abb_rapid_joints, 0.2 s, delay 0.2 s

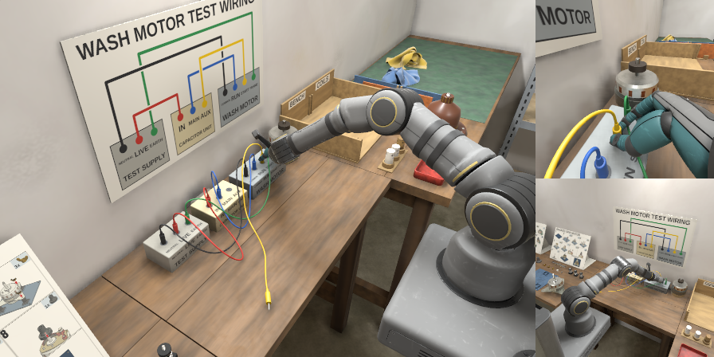R joints 23 67 19 68 75 -36 -7, 690 -200 76, 70 3 -71, 0 -100 -5, 2, tips 13 29 104, 14 49 105, 6 38 56. Torso joints 595. Base. Camera 109 621 742, 46 -66 -60, -83 -56 0
MoveAbsJ [23.1,67.0,18.8,68.0,75.1,-35.7,-7.5], vmax, fine, tool0;
g_MoveTo 1.6;
Set_thumb [13.3,29.2,103.9];
Set_index [14.2,49.2,105.1];
Set_middle [5.6,37.7,55.6];
Set_torso [594.8];
Set_base [0.0,0.0,0.0];

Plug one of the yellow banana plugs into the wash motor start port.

MoveAbsJ [24.6,59.7,18.6,77.4,72.6,-35.6,-3.2], vmax, fine, tool0;
g_MoveTo 16.1;
Set_thumb [12.8,20.5,104.5];
Set_index [12.2,60.4,105.0];
Set_middle [5.6,36.7,62.2];
